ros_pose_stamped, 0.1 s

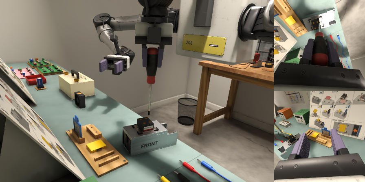R 462 -138 200, 82 57 -5, 57 -82 0, 52. L 464 106 264, 0 0 -100, -78 62 0, 29. Camera 826 508 368, -58 -74 -34, -80 60 3
right_pose: {position: {x: 0.4622, y: -0.1377, z: 0.1999}, orientation: {x: -0.692, y: -0.216, z: -0.656, w: 0.208}}
right_gripper: {position: 0.0518}
left_pose: {position: {x: 0.4641, y: 0.1060, z: 0.2638}, orientation: {x: -0.436, y: 0.900, z: 0.001, w: 0.001}}
left_gripper: {position: 0.0288}

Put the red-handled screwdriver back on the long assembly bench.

right_pose: {position: {x: 0.4619, y: -0.1378, z: 0.1998}, orientation: {x: -0.692, y: -0.216, z: -0.656, w: 0.208}}
left_pose: {position: {x: 0.4699, y: 0.0861, z: 0.2662}, orientation: {x: -0.502, y: 0.865, z: 0.001, w: 0.001}}
left_gripper: {position: 0.0001}
